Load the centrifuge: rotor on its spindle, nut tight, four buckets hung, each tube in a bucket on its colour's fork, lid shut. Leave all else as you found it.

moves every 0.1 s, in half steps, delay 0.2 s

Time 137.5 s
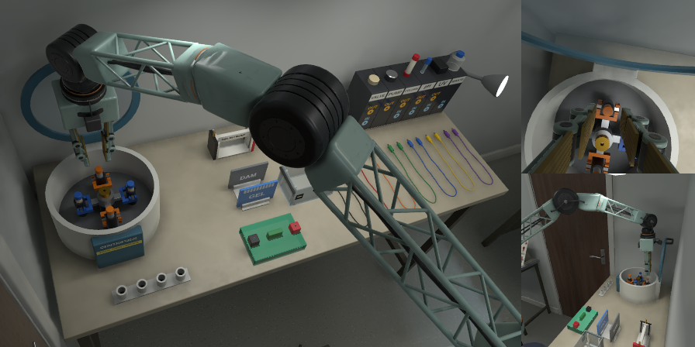C553 R433736432496600509591500542046e535618367

R500394500545502518540
R498386507544502517540
R494382515538502516530
R489384524533502513500
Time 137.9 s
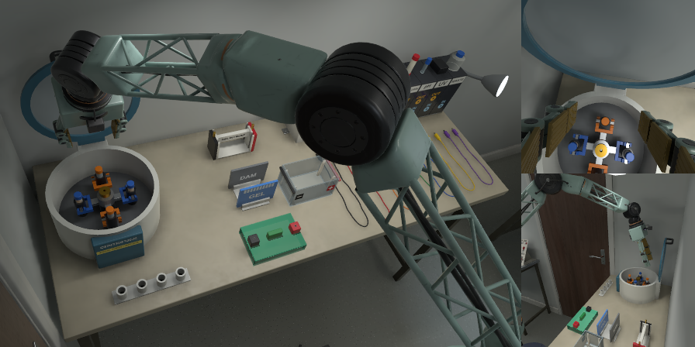C553 R434716432483591537591500540103e546595352

R484388535527502509500
R481392540522502508500
R478404553518502506500
R474422564515502506500
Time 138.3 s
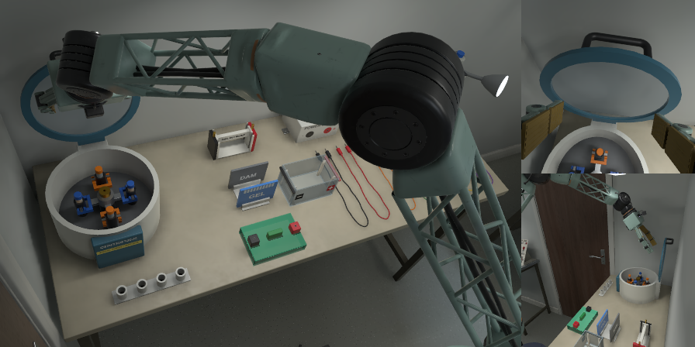C553 R432691436475579557592500539133e554584343

R469456567511500504500
R474484564507500502500
R484498541
hold
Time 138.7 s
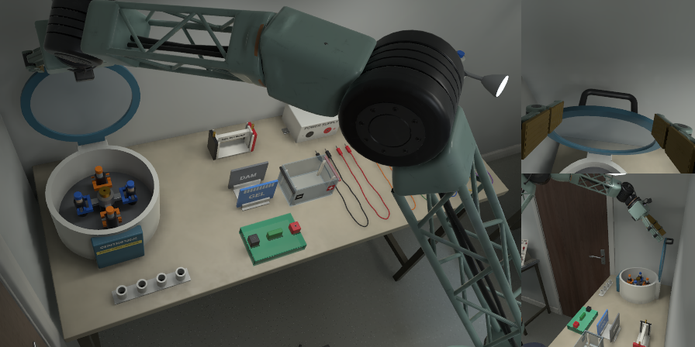C553 R427675448473573563592500539133e553586346

R500498500
hold
hold
hold
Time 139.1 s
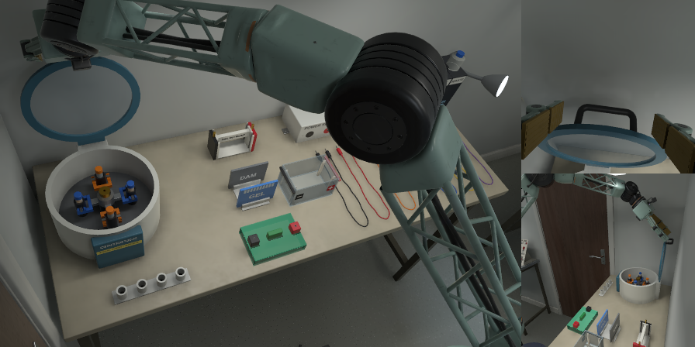C553 R425674453473572564592500539133e551589348

R494514512
R490528526
R486536531
R490526523
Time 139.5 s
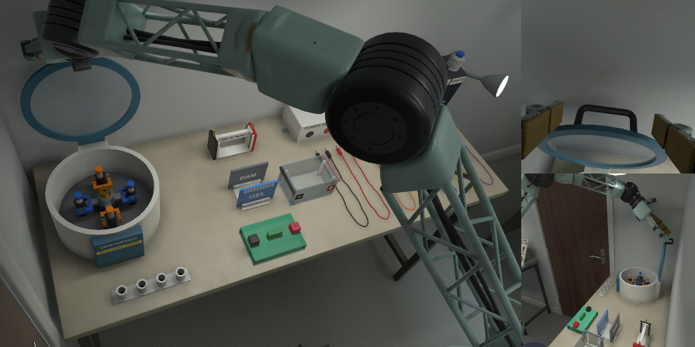C553 R424675454473571565592500539133e551589349

R494512512
R499504506
hold
R503498500500500500461
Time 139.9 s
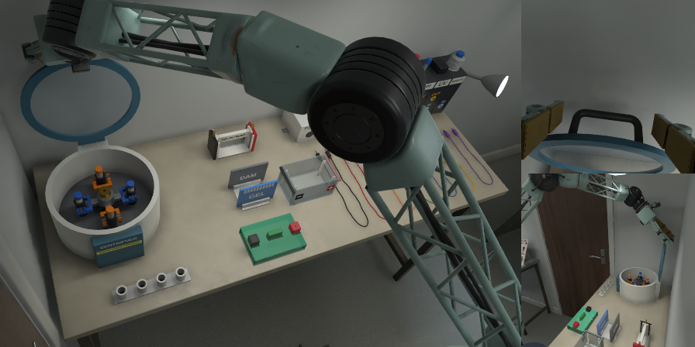C553 R422681459473571565592500539133e547594352

hold
R500500500
hold
hold
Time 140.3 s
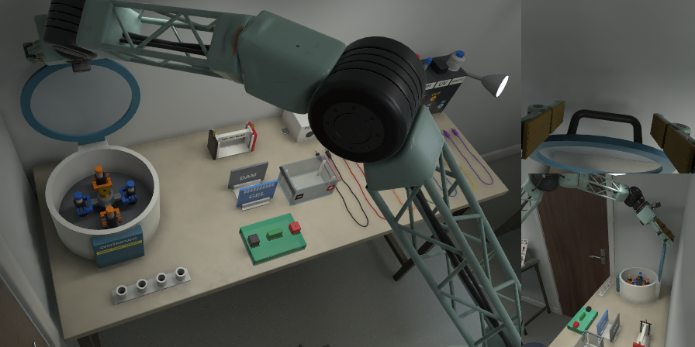C553 R422681459473571565592500539124e548594352

hold
hold
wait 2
R510500480503500500500
R520500457
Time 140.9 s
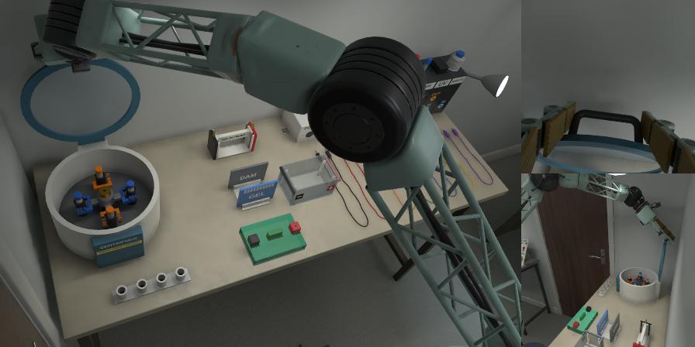C553 R422681459473571565592500539099e548594352

R533502429503500500500
R539508414500500500500
R542518404
R543526403497500500500
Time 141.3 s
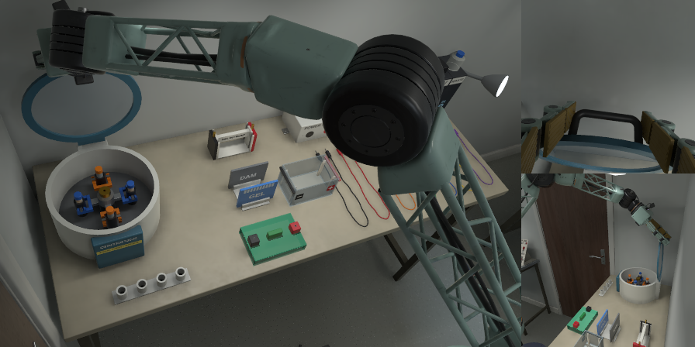C553 R425680451472568568592500538100e551588346

R542534404497500500500
R541542407499500498500
R538550412499500498500
R537558415499500498500
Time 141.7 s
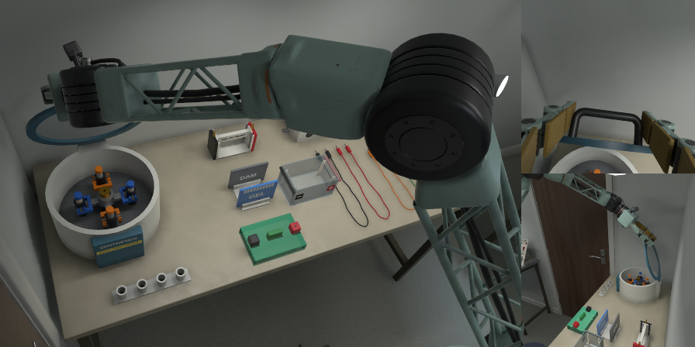C553 R434685431471565570592500538100e558578334

R534566420499500498500
R533572426499500498500
R530578431500500497500
R528584435502500499500
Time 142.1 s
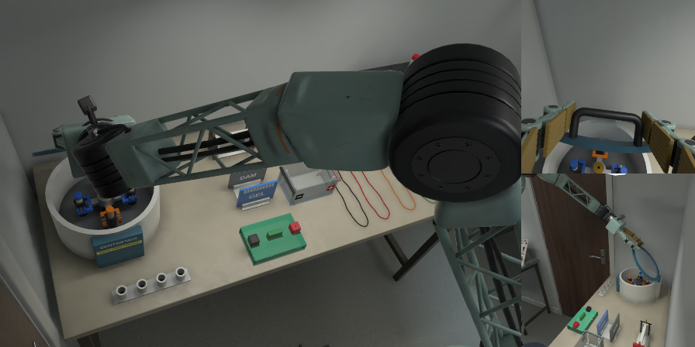C553 R441696413470563572592501538099e559575326

R524590443502500499500
R522594450503500498500
R520598457
R516600465502500496500
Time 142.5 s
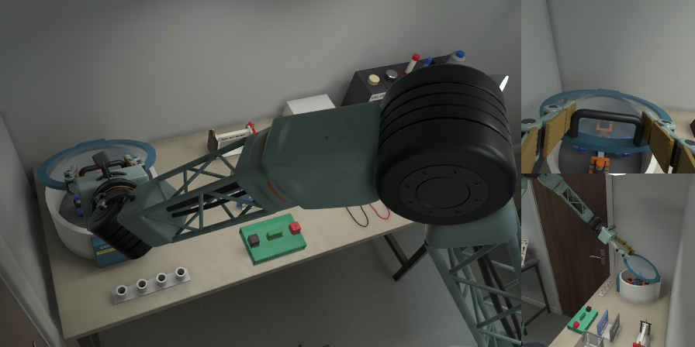C553 R447713400468560573592501539099e554578320

R512596473502500496500
R508586481502500496500
R506566488
R504546492498502494500
